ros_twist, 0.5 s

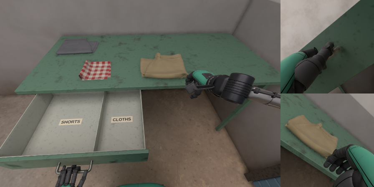R 481 -241 933, 26 0 -97, 97 -1 26, 50, tips 15 15 125, 21 79 126, 4 79 125, -13 80 122, -27 82 110. L 238 260 658, 80 0 -60, -60 1 -80, 0, tips 64 -96 80, 24 -83 106, 5 -84 111, -13 -81 106, -33 -105 102. Base. Head -3 42. Camera 131 -5 1311, 66 -4 -75, -5 -100 0

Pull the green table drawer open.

right_twist: {linear: {x: 0.000, y: 0.000, z: 0.000}, angular: {x: 0.00, y: 0.00, z: 0.00}}
right_gripper: {position: 0.050}
right_thumb: {thumb_x: 0.000, thumb_y: 0.000, thumb_z: 0.000}
right_index: {index_x: 0.000, index_y: 0.000, index_z: 0.000}
right_middle: {middle_x: 0.000, middle_y: 0.000, middle_z: 0.000}
right_ring: {ring_x: 0.000, ring_y: 0.000, ring_z: 0.000}
right_little: {little_x: 0.000, little_y: 0.000, little_z: 0.000}
left_twist: {linear: {x: -0.024, y: 0.000, z: 0.000}, angular: {x: 0.00, y: 0.00, z: 0.00}}
left_gripper: {position: 0.000}
left_thumb: {thumb_x: 0.000, thumb_y: 0.000, thumb_z: 0.000}
left_index: {index_x: 0.000, index_y: 0.000, index_z: 0.000}
left_middle: {middle_x: 0.000, middle_y: 0.000, middle_z: 0.000}
left_ring: {ring_x: 0.000, ring_y: 0.000, ring_z: 0.000}
left_little: {little_x: 0.000, little_y: 0.000, little_z: 0.000}
cmd_vel: {linear: {x: 0.000, y: 0.000}, angular: {z: 0.000}}
head: {pan: 0.00, tilt: 0.00}
